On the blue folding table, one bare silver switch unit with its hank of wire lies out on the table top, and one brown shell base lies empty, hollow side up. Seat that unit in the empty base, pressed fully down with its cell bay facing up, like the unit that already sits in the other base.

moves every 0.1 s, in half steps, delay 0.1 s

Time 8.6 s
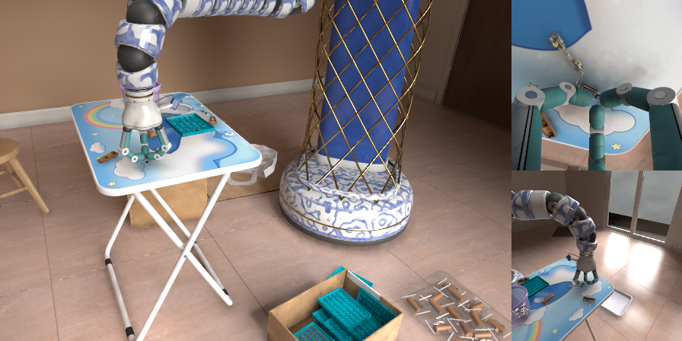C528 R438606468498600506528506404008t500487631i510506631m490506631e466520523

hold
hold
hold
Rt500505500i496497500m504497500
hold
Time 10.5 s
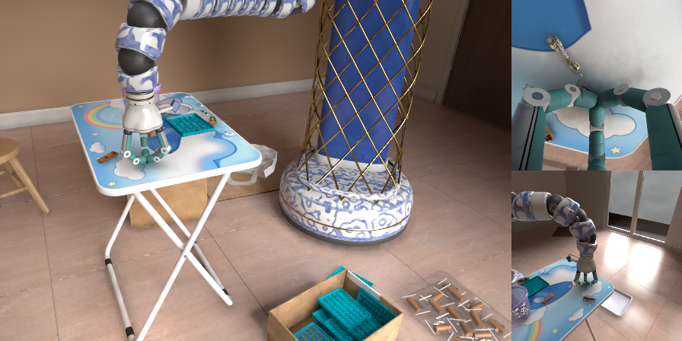C528 R438607468498600506529506404003t500491632i508505632m492505632e466520522

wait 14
Rt500503498i496496498
hold
hold
R503494501500502500500
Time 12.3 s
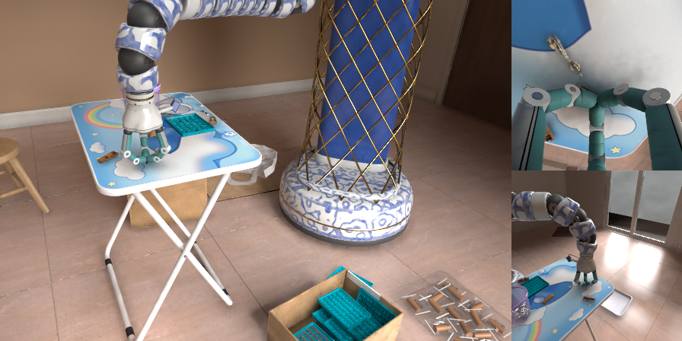C528 R438607468498600506529506404003t500491632i508505633m492505632e466520522

R503490501500504500500
R503476501499512503500
R503460501499524503500
R503440501500548504500
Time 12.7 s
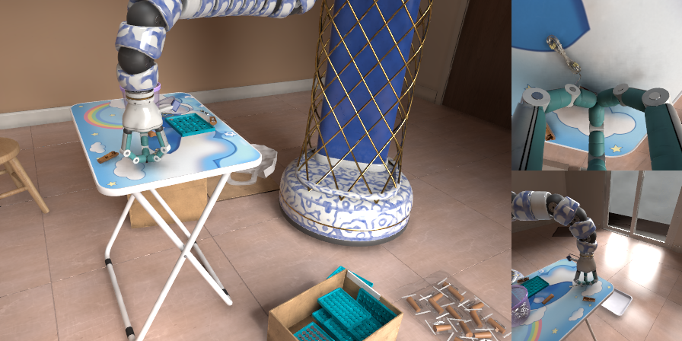C528 R438605468498600506525506403003t500490632i508505633m492504633e466518523

R504428498499570503500
R504424498498592505500
R505428496498606505500
R505444496496612506500
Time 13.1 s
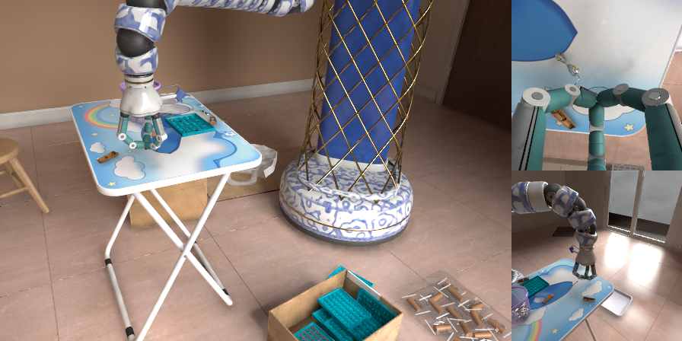C528 R438595468498600506487506401003t500490632i508504633m492504633e466510523

R505464496498616505500
R505482498498616505500
R505490496498614505500t500504497m503497497e508462479
R505492498498608505500e502488490
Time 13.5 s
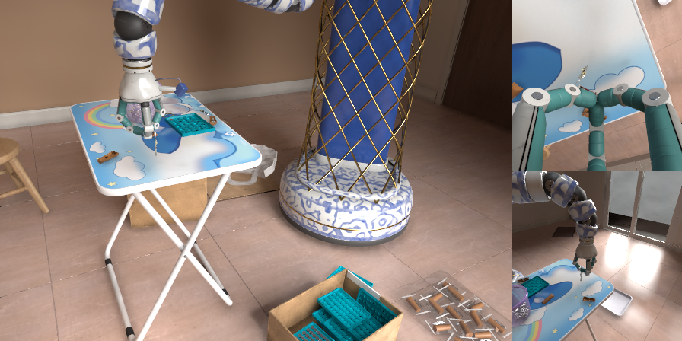C528 R439590467499600506431504428003t500490632i508505633m492504633e467502521

R504496498498600505500e501494493
R505500496498594505500e503496492
R505498496498594505500e500506496
R505498498500596504500
